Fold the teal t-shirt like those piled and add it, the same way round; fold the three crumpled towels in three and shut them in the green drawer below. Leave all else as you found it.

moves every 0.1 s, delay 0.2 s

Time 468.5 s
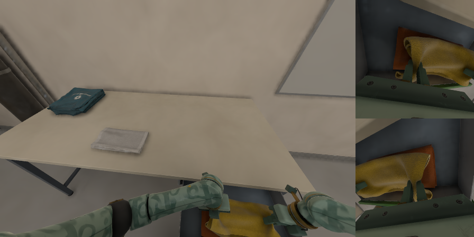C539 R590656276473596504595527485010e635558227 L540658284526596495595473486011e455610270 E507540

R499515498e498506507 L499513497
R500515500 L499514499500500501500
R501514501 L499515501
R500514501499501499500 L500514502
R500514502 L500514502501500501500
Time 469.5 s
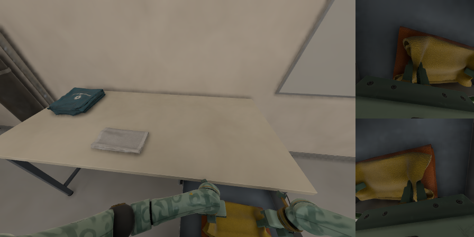C539 R590672276475597504596525486010e632567233 L540673284524597496596475486011e456611268 E507540

R500501500
L500500500
hold
hold
R502499500500500499512 L498499501500500500511
R503498500500500498500 L497499501500500501500
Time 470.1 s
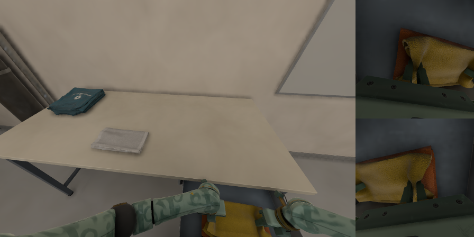C539 R590674277475597504596525486010e631568234 L540675285524597496596476486011e458610268 E507540

R503498500500501498500 L497499501
R503499499500501498500 L497499500501500501500
R502499499 L498499500
hold
hold
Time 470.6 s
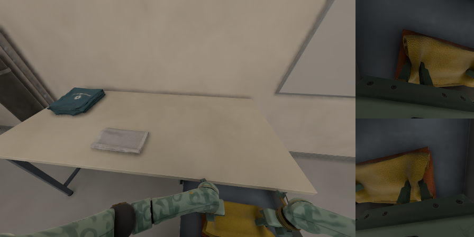C539 R591674277478597504596522485022e631568233 L539675285523597497596477486022e457610269 E507540

hold
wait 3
R504499499499500496540 L495499500500500504540
R508498499499499493540 L490498501500501508540
R510497499499499492527 L489497501501500509530
R510497499498500493500 L490497502501500508500
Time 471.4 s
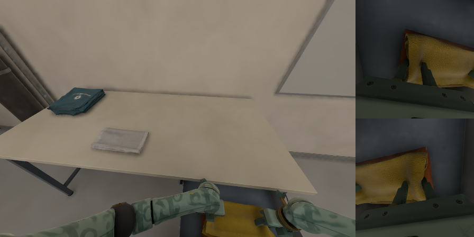C539 R592673277481598503597520485036e631568233 L538674285520598497597480485034e457610269 E507540

R506498499499500495500 L494498501
hold
L499500499
hold
hold
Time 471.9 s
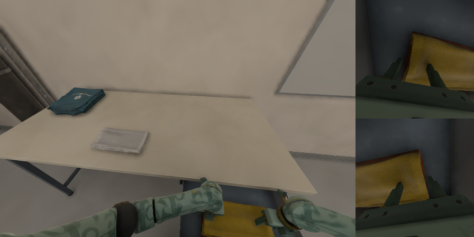C539 R596672276491600501598509485063e632567234 L534673286510599498598490485064e459610269 E507540

hold
R500495500500500500496 L500495500500500500496
R500490500 L500490500
R500486500 L500486500
R499483499 L499483500e498498504
R498479500 L500479500
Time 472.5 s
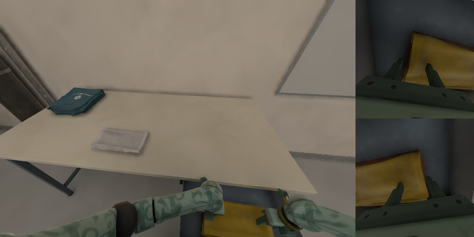C539 R596670276491600501598509485059e632566233 L534671286510599498598490485060e458610269 E507540

R498476501 L500476500
R497473500 L500473499
R497471500 L500471499
R495468502 L499469501
R492467504 L497467503
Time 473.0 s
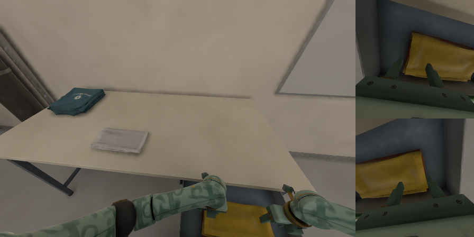C539 R595659276491600501598509485059e634560230 L534660286510599498598490485060e458609270 E507540

R489466508 L493465508
R486465513 L488464513
R483465519 L482465519e492491520
R480467523 L478467523e482482537
R478471525 L476470526500500501500e474473547
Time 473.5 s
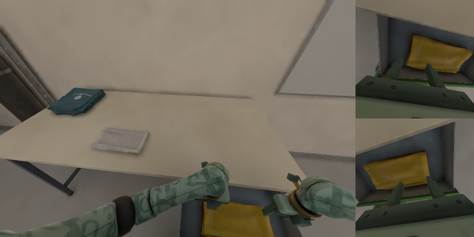C539 R591642279491600502598509485059e636554228 L532643288510599498598490485060e458608273 E507540

R477476526 L474475527e473474539
R477483526 L474483526e475481526
R477490525 L475489525e475483521
R478496525 L477495525e477488514
R478498524 L477498525
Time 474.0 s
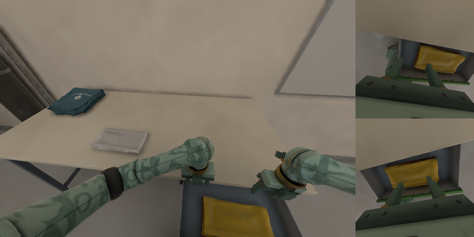C539 R579626294491600501598509485059e633557242 L518627303510600499598490485060e446597291 E507540

R478500523 L477500524
R478500524 L477500524
R478500524e483503529 L477500524500499500500
R477499525 L477499524
R476499526 L476499525e487499499
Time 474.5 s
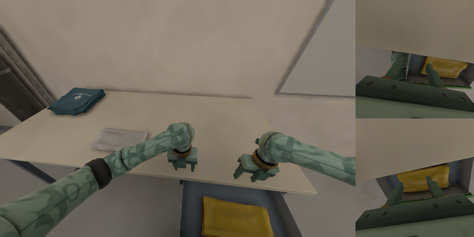C539 R567625307491600501598509485059e625562258 L506626316509600498598490485060e435593296 E507540

R476500526500499501500 L476499526e489500498
R476500526 L475500526
R476500527 L475500527501500500500
R475500528 L475499527501499500500
R474500528501500500500 L475499527
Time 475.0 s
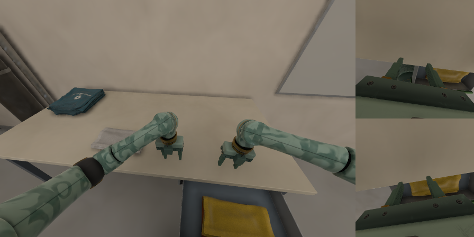C539 R555625320490599500599510486059e614563273 L494626329509600498598490486060e428592296 E507540

R474500528 L474500528
R474500529 L474500528e496497501
R475500528 L475499527
R477500526 L477499525
R480500523 L479499522501499500500
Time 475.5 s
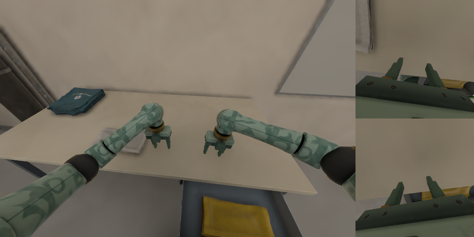C539 R540625337490600500599510486059e597564286 L479626346509600498599491486060e424589297 E507540

R482500521 L481500520
R484499518501499500500 L484499517
R487499515 L487499514
R490500511 L490500511
R493500508 L492499508
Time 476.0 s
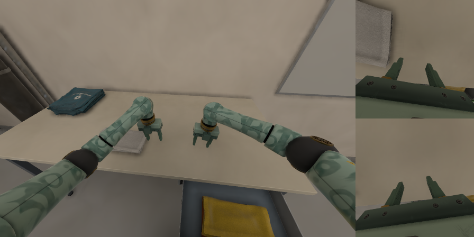C539 R529625350490600500599510487059e581564293 L468626358510600498599490487060e423586300 E507540

R496500504 L496499504
hold
hold
hold
hold
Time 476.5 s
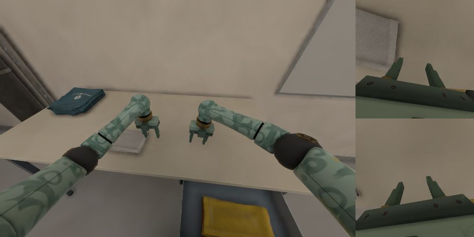C539 R526626353490599501599510487059e575564295 L464626362509600499599491487060e424584301 E507540

hold
B500504500
B500512500
B500522500
B500530500
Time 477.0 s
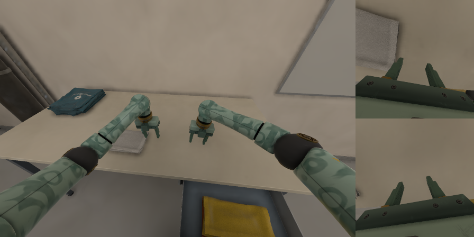C539 R526626353490599501599510487059e575564295 L464626362509600499599491487060e423584301 E507540

B501537500
B501543500
B501549500
B500554500
B500557500
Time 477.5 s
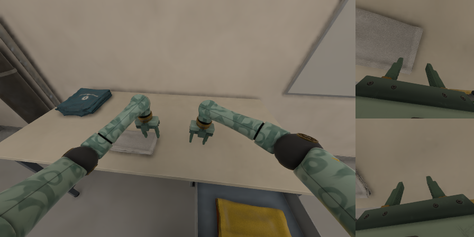C539 R526626353490599501599510487059e577564295 L464626361509600499599491487060e426584300 E507540

B501558500
B501558499
B501557499
B500555500
B500552500
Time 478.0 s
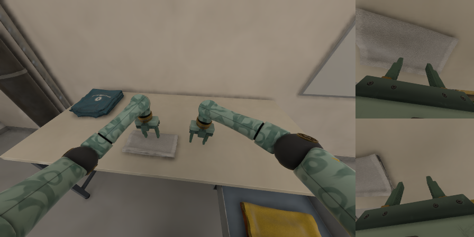C539 R526626353490599501599510487059e578564295 L464626361509600499599491487060e427584300 E507540

B501547500
B501540500
B500533500
B500525500
B500517500
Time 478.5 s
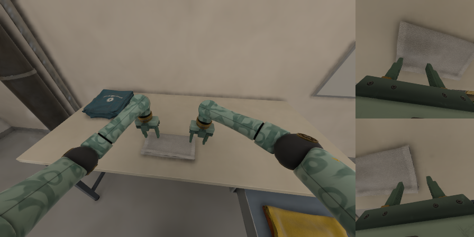C539 R526626353490600501599510487059e577564295 L465626361509600499599490487060e426584300 E507540

B500508500
hold
hold
hold
hold
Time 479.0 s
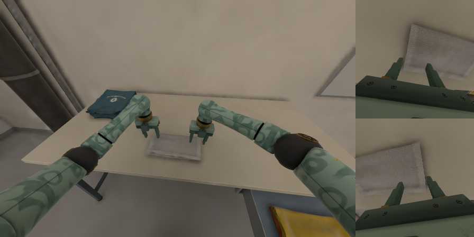C539 R526626353490599501599510487059e575564295 L464626361509600499599491487060e423584301 E507540

R500503501 L499504501
R502508502 L500509503
R502512504 L501513504
R502515504 L501516505
R501516503 L500517504
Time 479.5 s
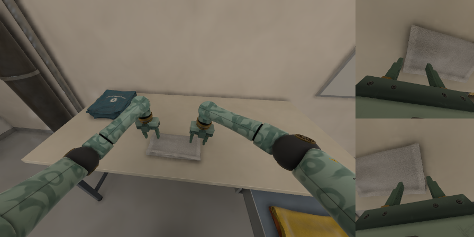C539 R526628354490599501599510487059e574565295 L464629362509600499599491487060e424584301 E507540

R501516503 L500517502
R501516501 L501516501500500499500
R499515500 L501515500
R500512500 L500512500
R499509499 L500509499
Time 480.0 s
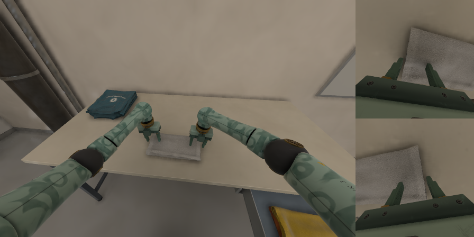C539 R527636356490599501599510487059e570569294 L465637364510599498599490487060e428586300 E507540

L500505499
R500501500
hold
hold
hold
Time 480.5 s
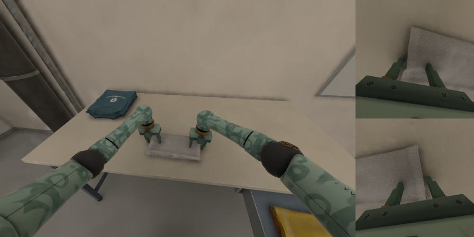C539 R527640356490599501599510487059e568571294 L465641364510599498599489487060e428587300 E507540

hold
R500501499 L499502499
R499502500
R499503500 L499502500
R499503500
R500503499 L500501500
R500503499 L500502499
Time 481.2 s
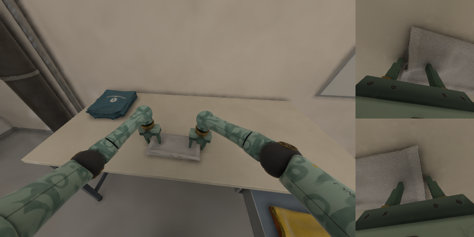C539 R527641356490599501599510487059e567571294 L465642364510599498599489487060e428587300 E507540

R500503499 L500502499
L500502500
R500502500500500500500 L500502500
hold
R500502499
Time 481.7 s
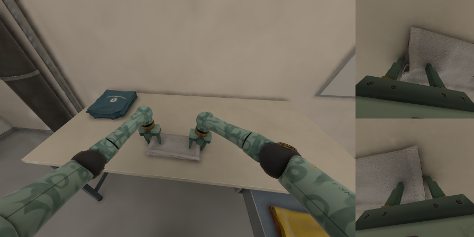C539 R527642356490599501599510487059e567572294 L465642364511599498599489487060e429587300 E507540

hold
hold
L499502500
R500503500
L500503500
hold
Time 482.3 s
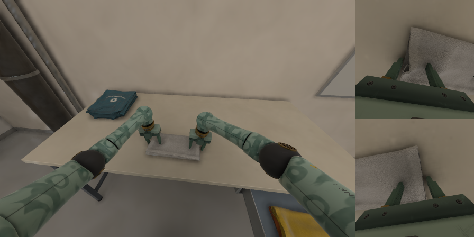C539 R527642356489599501599511487059e567572294 L465643364511599498599489487060e429587300 E507540

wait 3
R500503499 L499503500
hold
hold
L500500500500500501492
hold
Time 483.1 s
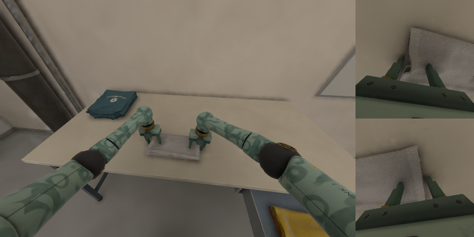C539 R526643356489599502599511487059e567572294 L465643364511599498599489487060e429587300 E507540

L498499500500499501492
L498497499
L498495500500500501495
L499493500
L499491500
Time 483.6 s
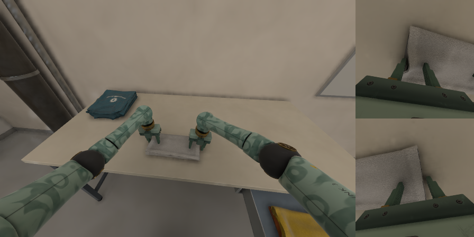C539 R526642356489599501599511487060e567572294 L465642364511599498599489487040e428587300 E507540

L499491500
L499490501
L499491500
L499492500501501500500
L499494500501502500500
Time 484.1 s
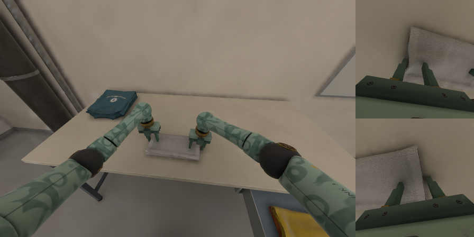C539 R527642356489599501599511487059e567572294 L465637364510599498599490487040e427586300 E507540

L499496500502508498500
L499497501504513496500
L499497501505515495500
L499497500505516496500
L500497499505516496500
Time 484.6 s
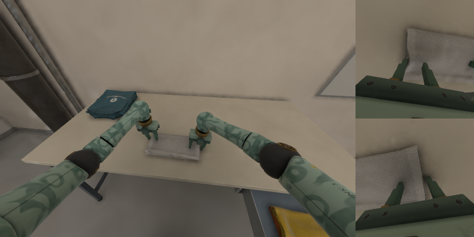C539 R527642356489599501599511487059e567572294 L464634364514599502595487473040e425587299 E507540

L499498499505516496500
L498498499505516496500
L498498499505516496500
L498498498505516495500
L498498497504516495500
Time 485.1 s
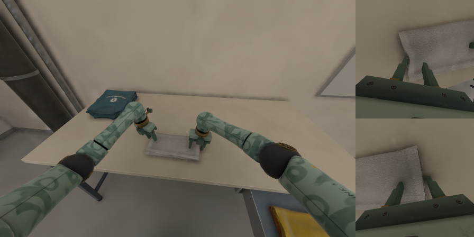C539 R527643356489599501599511487059e567572294 L463633364523597505581484444039e420588297 E507540

L498498497505516496500
L498498498505516496500
L498498497505516496500
L498498496505516496500
L498498496505516496500
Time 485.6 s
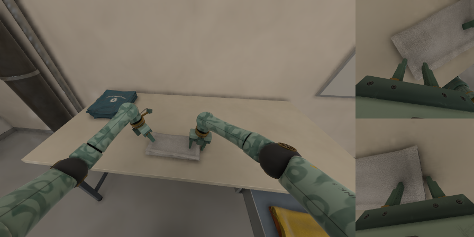C539 R527642356489599501599511487059e567572294 L462632363532594505559484421039e416590294 E507540

L497498496504515495500
L497499496504515495500
L497499495505516496500
L497498495505516496500
L496498495505516496500
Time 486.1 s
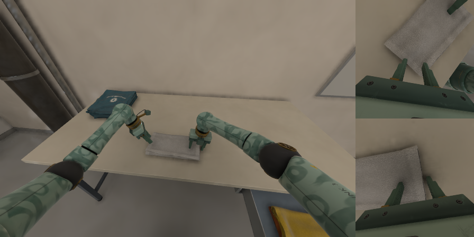C539 R527643356489599501599511487059e567572294 L461631360542591502532488406039e413591292 E507540

L496499495505515496500
L497499495504513496500
L497500496503512497500
L497500496503511497500
L498499497503509498500
